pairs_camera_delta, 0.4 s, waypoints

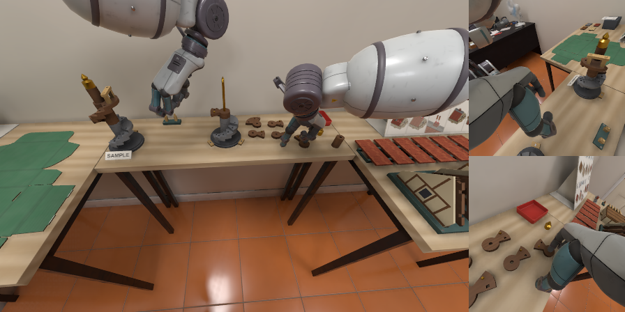R 225 -56 593, -15 59 79, 94 -16 30, 51, tips 21 9 153, 21 106 155, 9 55 93. L -191 -150 505, -25 47 84, 44 -72 53, 26, tips 24 -26 133, 25 -90 135, 9 -54 93. Base. Camera 433, 0 -68 -73

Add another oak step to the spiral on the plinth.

R: position x=+1 y=+0 z=-3 rotation rx=-0.1 ry=+0.4 rz=+0.3 grip=-3 thumb thumb_x=+0 thumb_y=+3 thumb_z=+0 index index_x=+1 index_y=-4 index_z=-2 middle middle_x=+0 middle_y=+0 middle_z=+0 | L: position x=-4 y=+0 z=+0 grip=-1 thumb thumb_x=+0 thumb_y=+0 thumb_z=+0 index index_x=+0 index_y=-1 index_z=+0 middle middle_x=+0 middle_y=+0 middle_z=+0
